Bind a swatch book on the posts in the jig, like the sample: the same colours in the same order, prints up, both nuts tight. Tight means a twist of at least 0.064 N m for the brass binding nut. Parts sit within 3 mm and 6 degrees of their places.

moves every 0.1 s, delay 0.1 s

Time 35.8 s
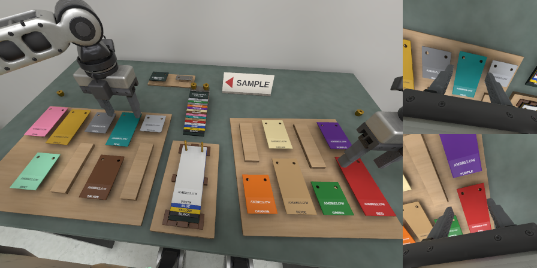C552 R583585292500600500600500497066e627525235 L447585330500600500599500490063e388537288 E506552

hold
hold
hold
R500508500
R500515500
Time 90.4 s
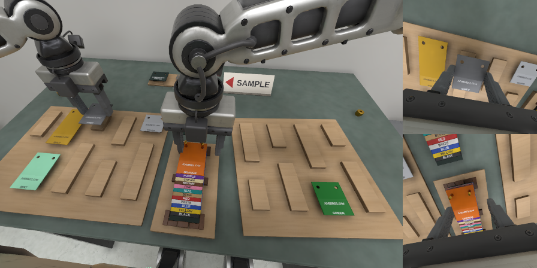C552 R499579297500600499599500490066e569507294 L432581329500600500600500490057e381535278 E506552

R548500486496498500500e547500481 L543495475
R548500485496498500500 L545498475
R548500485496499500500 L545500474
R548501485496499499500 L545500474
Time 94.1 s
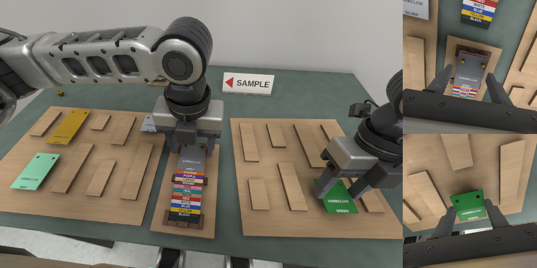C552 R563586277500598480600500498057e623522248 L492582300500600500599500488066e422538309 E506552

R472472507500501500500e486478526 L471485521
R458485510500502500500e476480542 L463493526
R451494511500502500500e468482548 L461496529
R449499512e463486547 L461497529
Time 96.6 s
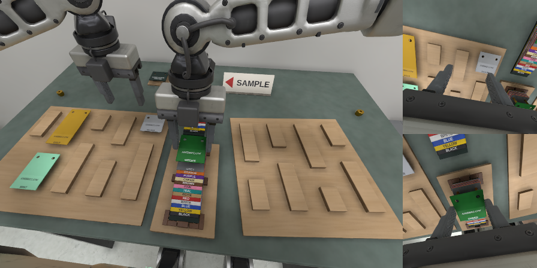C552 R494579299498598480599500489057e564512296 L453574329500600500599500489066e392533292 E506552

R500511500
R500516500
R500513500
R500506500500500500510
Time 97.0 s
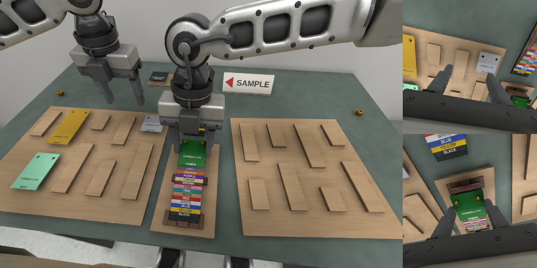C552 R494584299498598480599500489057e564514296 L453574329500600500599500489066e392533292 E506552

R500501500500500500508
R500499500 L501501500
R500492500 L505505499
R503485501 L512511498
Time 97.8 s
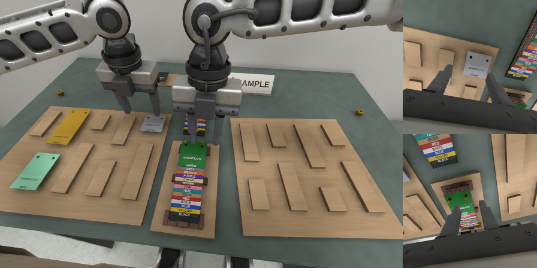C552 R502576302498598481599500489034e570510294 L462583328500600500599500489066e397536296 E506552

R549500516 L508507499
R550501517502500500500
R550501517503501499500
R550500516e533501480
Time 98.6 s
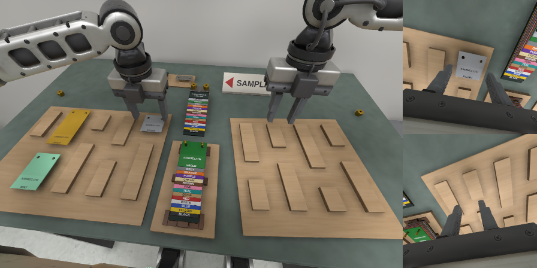C552 R549576317499599489599500487034e604512276 L465586327500600500599500489066e400538298 E506552

R549500517502501500500
R549500517502501499500
R550500516503501499500
R549500516503501499500
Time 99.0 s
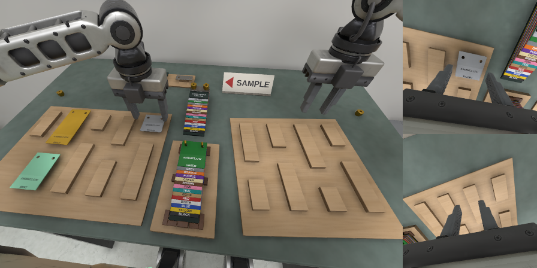C552 R571576324499600492599500485034e611515268 L465585327500600500599500489066e400538298 E506552

R549500517
R549500517502500499500e506502492
R550501517503501499500e505502493
R550500517503501499500e502501497
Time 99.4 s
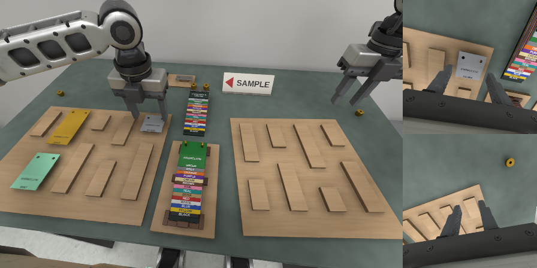C552 R590576330499600495599500485034e614517265 L465585327500600500599500489066e400538298 E506552

R549501516503500499500
R547503516503500499500
R537517513502501500500
R523529509
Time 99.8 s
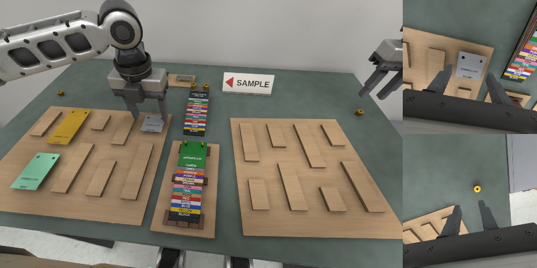C552 R611577337500600499599500484034e614518265 L465585327500600500599500489066e400538298 E506552

R511528504501500499500
R503520501
R500510500
hold
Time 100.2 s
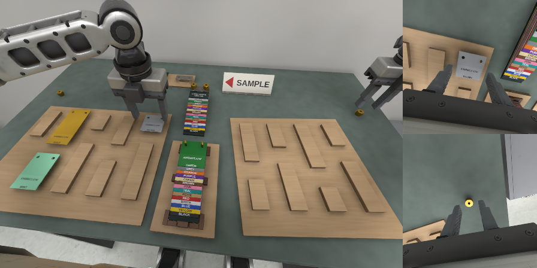C552 R616588339500600500599500484034e614523267 L465585327500600500599500489066e400538298 E506552

hold
hold
L500508500
L500516499500499500500
L500515499
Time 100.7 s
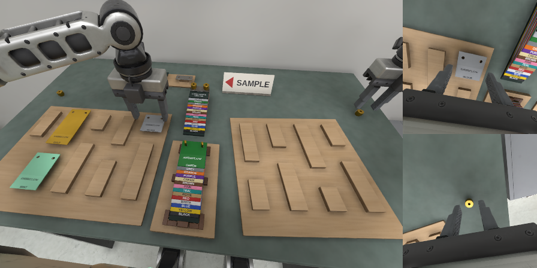C552 R615588339500600500599500484034e614523267 L465587327500600500599500489066e400539298 E506552

L500510500
L500506500
L500503500
hold
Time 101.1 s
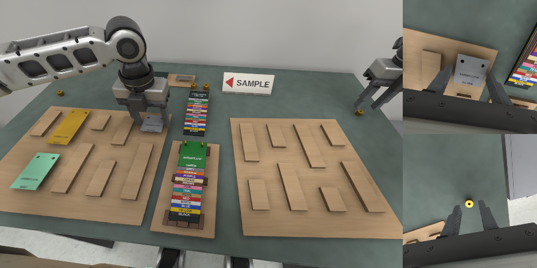C552 R615588339500600500599500484034e614523267 L465592327500600500600500490066e400541297 E506552

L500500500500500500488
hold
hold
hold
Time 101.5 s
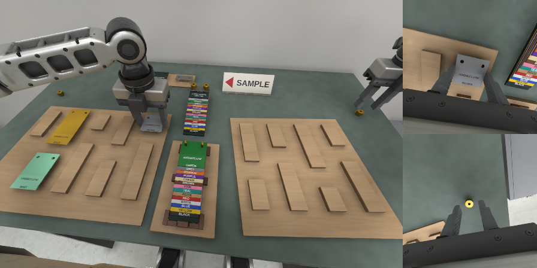C552 R615588339500600500599500484034e614523267 L465592327500600500600500490057e400541297 E506552

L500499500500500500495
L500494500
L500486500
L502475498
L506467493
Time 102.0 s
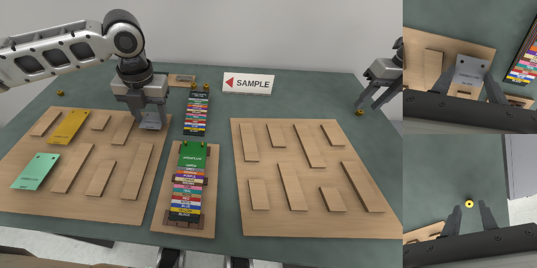C552 R615588339500600500599500484034e614523267 L465588327500600500600500490057e400540297 E506552

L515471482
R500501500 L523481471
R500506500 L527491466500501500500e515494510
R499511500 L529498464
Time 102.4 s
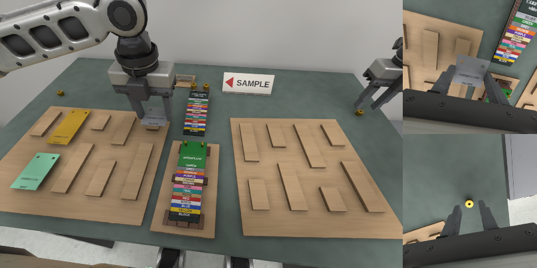C552 R615589339500600500599500484034e614524267 L474577316500600501599500490057e405535301 E506552

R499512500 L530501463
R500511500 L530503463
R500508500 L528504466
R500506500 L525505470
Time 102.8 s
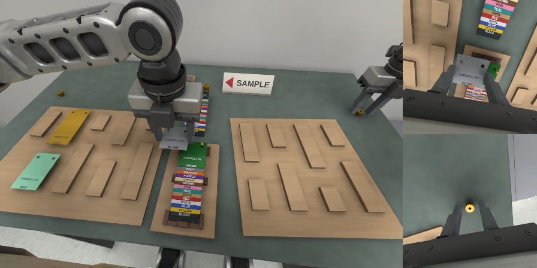C552 R615593339500600500599500484034e614525268 L486577302500600500599500489057e413535306 E506552

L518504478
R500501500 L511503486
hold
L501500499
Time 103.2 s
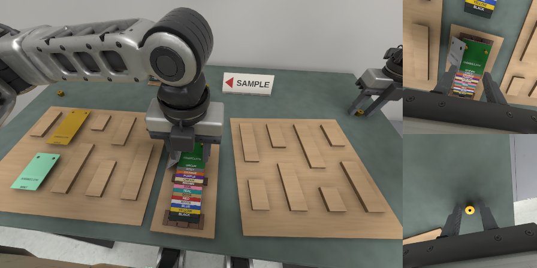C552 R615595339500600500599500484034e613526268 L492579293500600500599500489052e423536309 E506552

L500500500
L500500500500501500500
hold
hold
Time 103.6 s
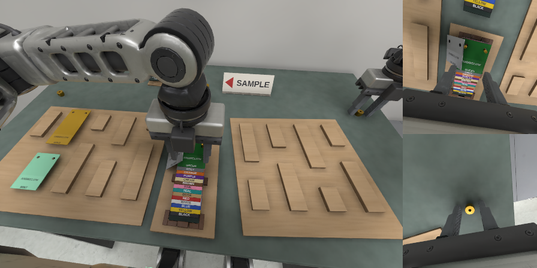C552 R615595339500600500599500484034e613526268 L492579293500600500599500489052e423536309 E506552

L499501501500500498510
L497501502500499495500
L494502503499499490500
L493503504499499487500
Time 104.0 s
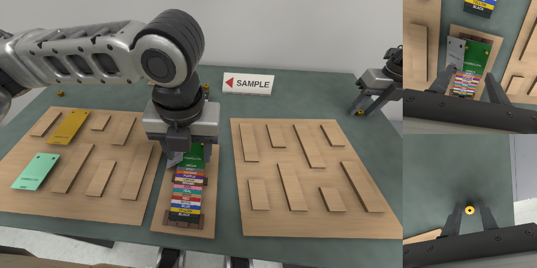C552 R615595339500600500599500484034e613526268 L492579294505600500599495489062e420537308 E506552

L492504505499499485500
L491504505498499484500
L490504505498498483500
L490503505499498483500
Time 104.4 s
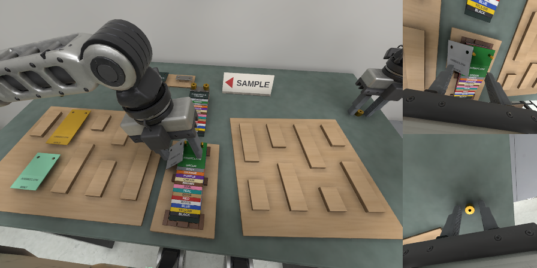C552 R615595339500600500599500484034e613526268 L488581296528596498595471491062e404543300 E506552

L491502506499499484500
L491502506499499484500
L490503505499498484500
L490503505498498484500
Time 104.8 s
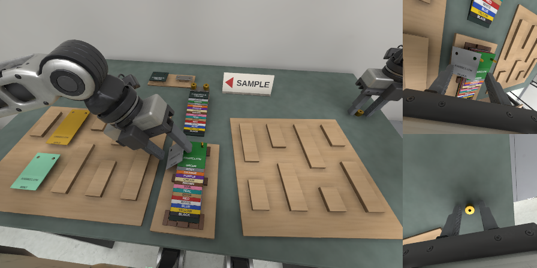C552 R615595339500600500599500484034e613526268 L484582298552586497585448494062e388546285 E506552

L491502506498499484500
L491501506499499486500
L493500504500499490500
L496501502500499493500
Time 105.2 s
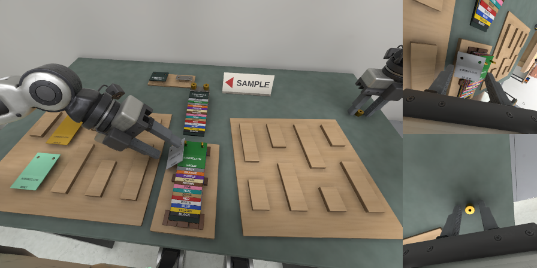C552 R615595339500600500599500484034e614526268 L479583301569572497572431497062e378545271 E506552

hold
L500500500
hold
hold
R500500500500500500479 L502502500499500500500
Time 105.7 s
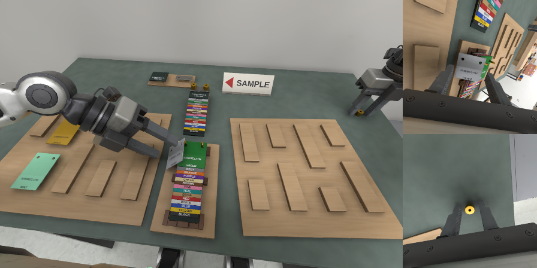C552 R615595339500600500599500484034e613526268 L479583301572569497569428498062e376544268 E506552

L505505500
R500501500 L507507500
L508507500
L507507500
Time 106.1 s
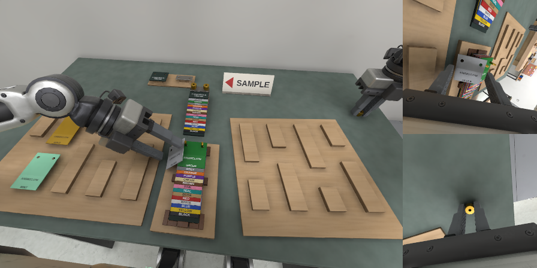C552 R615595339500600500599500484017e613526268 L481585301572569496569428498062e377546269 E506552

R500501500500500501495 L505506499
L503503500
R500501500500500500500 L502501500
hold
